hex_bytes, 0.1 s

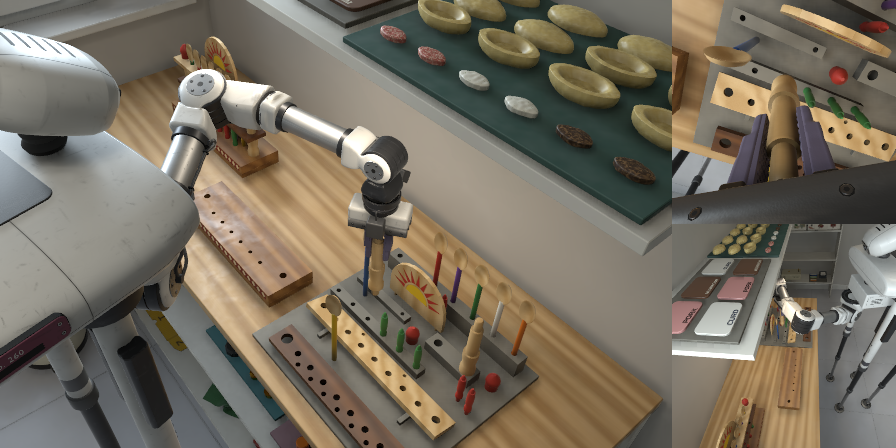R 85 882 851, 1 100 0, 96 0 -29, 23. Base. Camera 1101, 0 69 72, 100 0 0

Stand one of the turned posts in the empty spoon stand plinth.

87A6BF8097FD7FC7ABFFA800800800
